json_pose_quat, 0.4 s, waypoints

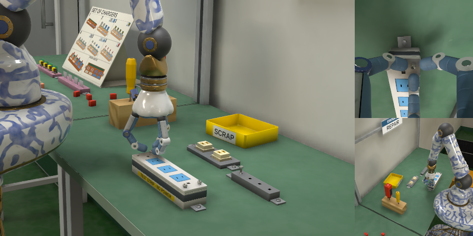R 250 -254 44, -1 1 -100, 58 -81 -1, 20, tips 0 -18 133, 16 9 133, -15 9 133. Base. Camera -674 -937 467, 80 53 -28, 56 -83 3
{"arm": {"position": [0.250, -0.254, 0.044], "rotation": [0.005, -0.952, -0.305, 0.002], "gripper": 0.020, "thumb": [0.000, -0.018, 0.133], "index": [0.016, 0.009, 0.133], "middle": [-0.015, 0.009, 0.133]}, "base": [0.000, 0.000, 0.000]}

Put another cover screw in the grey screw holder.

{"arm": {"rotation": [0.004, -0.953, -0.304, -0.001], "gripper": 0.013, "thumb": [0.000, -0.013, 0.133], "index": [0.012, 0.007, 0.133], "middle": [-0.012, 0.007, 0.133]}, "base": [0.001, 0.000, 0.000]}
